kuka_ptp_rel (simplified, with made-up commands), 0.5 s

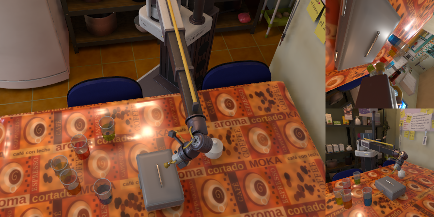R joints -53 88 211 211 -42 -88 -45, 696 645 163, 55 -40 -74, 84 27 47, 0. Torso joints 615. Camera 1160 1042 1378, -44 -40 -81, -70 72 2

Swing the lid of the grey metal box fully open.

PTP_REL {A1 5.53, A2 0.58, A3 2.8, A4 2.9, A5 18.02, A6 1.84, A7 -5.86}
